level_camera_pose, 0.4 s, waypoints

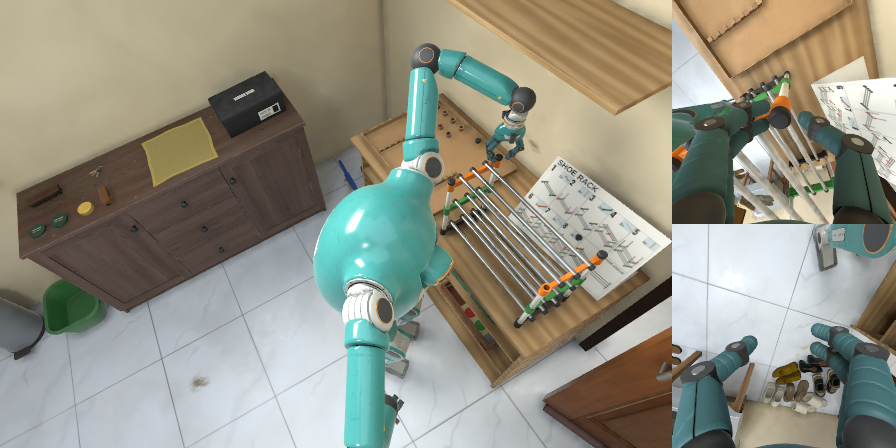R -32 1479 164, 0 100 2, 67 -2 74, 59, tips 0 -39 145, 12 37 146, -12 37 146. L 408 1060 898, -5 100 0, 100 5 -6, 31, tips 0 24 145, 12 -23 146, -12 -24 146. Base. Camera 2115, -12 84 53, 99 14 0
R492870291500600502567498574059t500500500i500500500m500500500 L602765474495600500600505494031t500500500i500500500m500500500 B500500500

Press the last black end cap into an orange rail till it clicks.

R492870291500600502567498574060 L602759476495600500600505494038t500504500i500497500m500497501
